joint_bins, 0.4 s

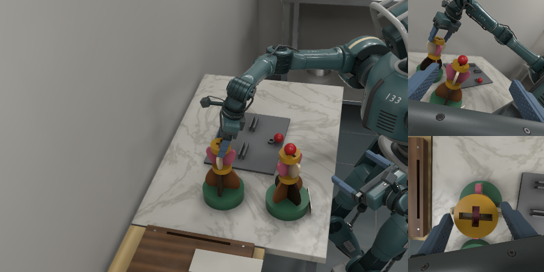R joints 101 7 -83 56 -102 95 63, 621 -57 225, 29 -8 -95, -28 -96 -1, 75. L joints 21 37 30 119 -59 89 -18, 360 256 318, 27 -96 -7, -94 -28 18, 110. Torso joints 379. Base. Camera 931 1029 1206, -18 -75 -64, -96 29 -7

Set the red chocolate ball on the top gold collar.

140 139 134 146 136 145 143 173 128 128 128 128 128 128 128 255 128 128 128 128
